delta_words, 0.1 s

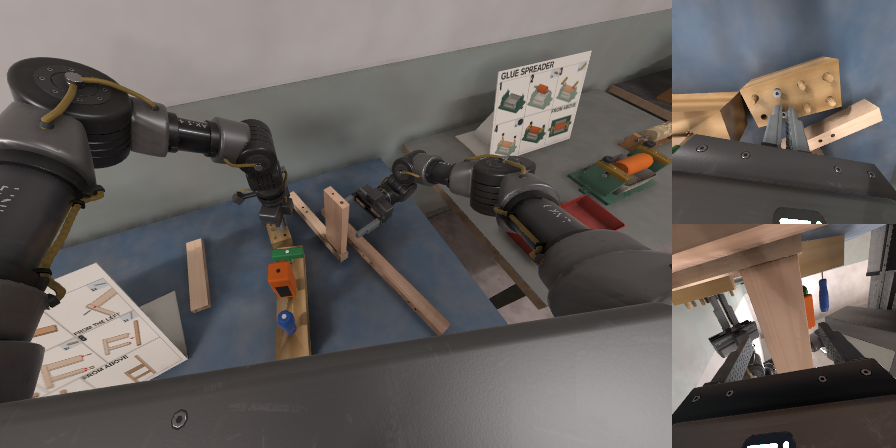R 32 533 370, -79 0 -62, 62 0 -79, 92. L -160 588 394, 0 100 0, 14 0 99, 7. Base. Camera 657, 0 83 56, 100 0 0

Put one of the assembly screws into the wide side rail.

R right 0 L up 16 close 7 B500500500
